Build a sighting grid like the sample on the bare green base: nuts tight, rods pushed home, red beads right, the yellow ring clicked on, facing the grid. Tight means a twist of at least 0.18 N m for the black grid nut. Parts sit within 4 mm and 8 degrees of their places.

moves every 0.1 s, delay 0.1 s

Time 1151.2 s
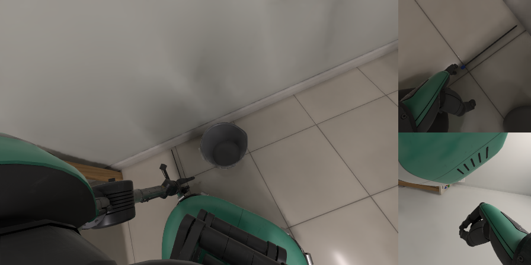C566 R522454285447550568417487446000t514538623i518549625m506544568r490541560l479540555e582511262 L443729269566569528565428523096t524475625i526357597m504360614r491469570l475472569e431595247 E526543

Ll499498496 B516515500
Lr500499499l499498496 B513512500
hold
hold
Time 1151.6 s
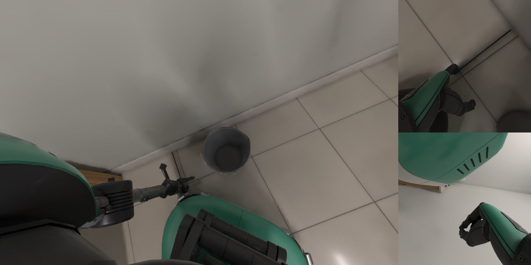C566 R522454285447551568417486446000t514538623i518549625m506544568r490541560l479540555e582510261 L443729268566569528565428524096t524475625i526357597m504360614r490467567l474469563e431594246 E526543

hold
hold
hold
hold
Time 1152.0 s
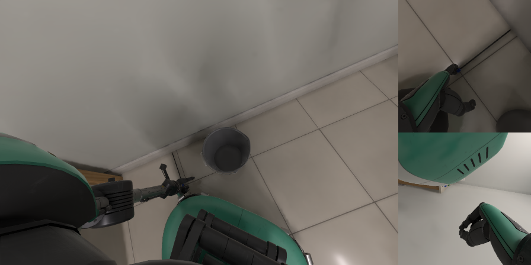C566 R522454285447550568417487446000t514538623i518549625m506544568r490541560l479540555e582511262 L443729269566569528565428524096t524475625i526357597m504360614r490467567l474469562e431595248 E526543

hold
hold
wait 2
L500500501
L499500502
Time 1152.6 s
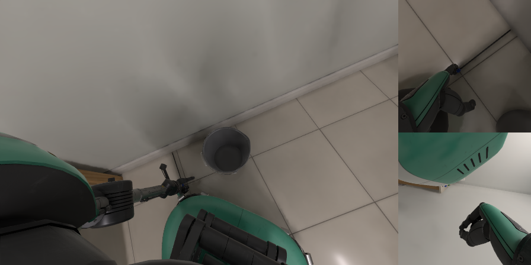C566 R522454285447550568417487446000t514538623i518549625m506544568r490541560l479540555e582511262 L443729269566569528565428523096t524475625i526357597m504360614r490467567l474469562e430595247 E526543

L499500503
L499500502
L499500502
L499499502
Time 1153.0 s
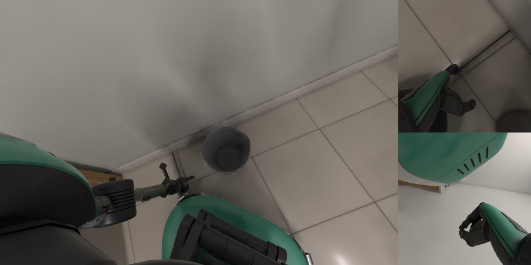C566 R522454285447550568417487446000t514538623i518549625m506544568r490541560l479540555e582511262 L443729270566569528565428524096t524475625i526357597m504360614r490467567l474469562e432595248 E526543

L499499502
L499500502
hold
hold
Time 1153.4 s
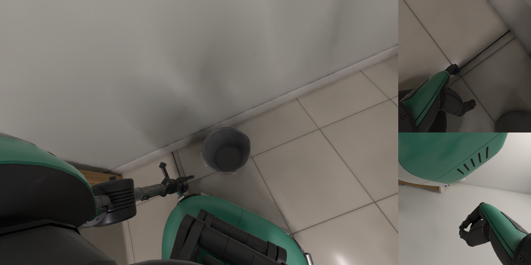C566 R522454285447550568417487446000t514538623i518549625m506544568r490541560l479540555e582511262 L443729270566569528565428524096t524475625i526357597m504360614r490467567l474469562e432595248 E526543

Lm501501499
Lm502501499
L500499501
Lm503499499
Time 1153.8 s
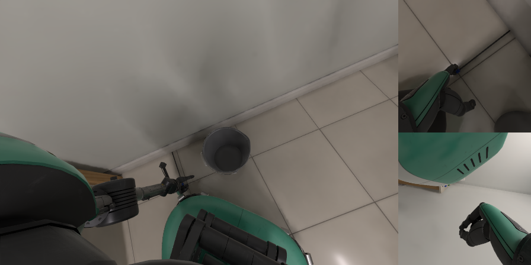C566 R522454285447550568417487446000t514538623i518549625m506544568r490541560l479540555e582511262 L442729271566569528565428524096t524475625i526357597m504362614r490467567l474469562e433595248 E526543

L499499502m503498500
L498500502m503501503
Lm503504505
Lm504504504
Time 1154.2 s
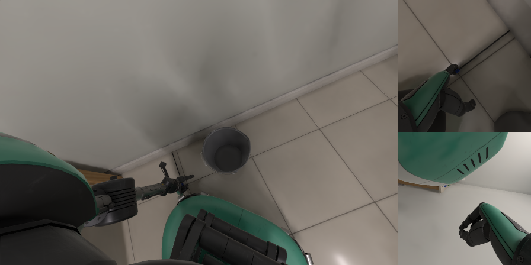C566 R522454285447550568417487446000t514538623i518549625m506544568r490541560l479540555e582511262 L442729271566569528565428524096t524475625i526357597m503360613r490467567l474469562e433595249 E526543

L500499502m505502502
Lm506499498
Lm506496495
Lm507494493
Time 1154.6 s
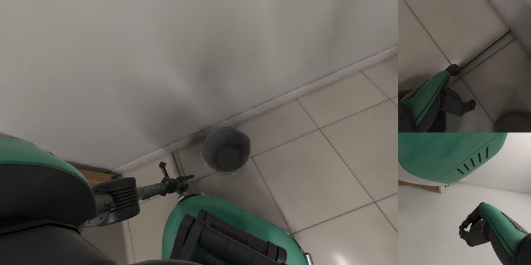C566 R522454285447550568417487446000t514538623i518549625m506544568r490541560l479540555e582511262 L442729271566569528565428524096t524475625i526357597m504363617r490467567l474469562e433595249 E526543

L500499502m507494493
Lm507496495
Lm507500500
Lm506504505
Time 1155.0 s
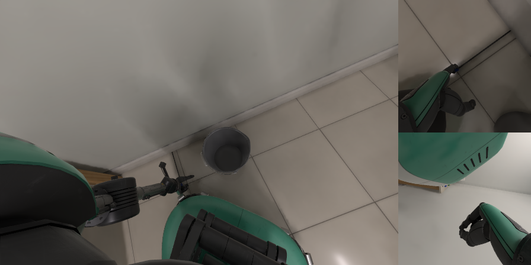C566 R522454285447550568417487446000t514538623i518549625m506544568r490541560l479540555e582511262 L442729271566569528565428525096t524475625i526357597m505356609r490467567l474469562e433595249 E526543

Lm505506507
Lm505506506
Ri500502500 Lm504507507
Lm504507506
